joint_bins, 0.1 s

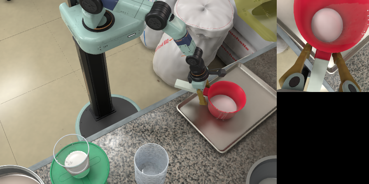R joints -40 86 59 1 15 -1, 392 282 65, 25 22 -94, 66 -75 0, 62. Torso joints 838. Camera 860 -296 1154, -47 27 -84, 50 86 0

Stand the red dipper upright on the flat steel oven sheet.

128 112 153 128 119 128 157 128
